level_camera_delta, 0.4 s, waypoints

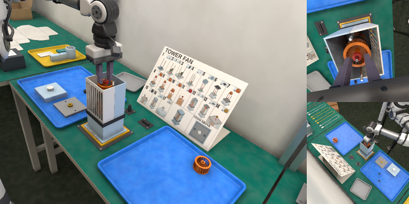R -122 372 668, 0 100 1, -70 1 -71, 28. Base. Camera 607, 7 56 83, 99 -13 0

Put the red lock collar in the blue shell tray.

R500506500500500500472 B500500500
